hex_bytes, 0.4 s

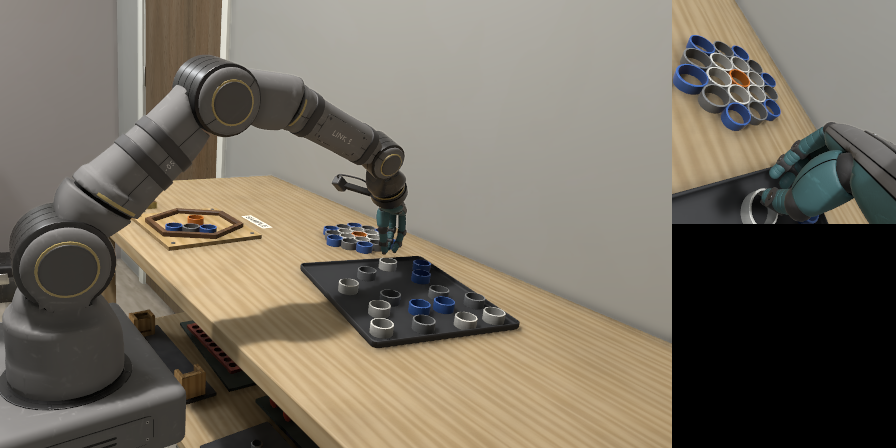R 131 331 999, 0 100 0, 53 0 85, 11, tips 12 28 104, 18 51 106, 3 51 105. Base. Camera 374, 3 28 96, 100 -10 0

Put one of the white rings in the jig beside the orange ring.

7C681580F7FE805816DCB800800800800800800800800800800800800
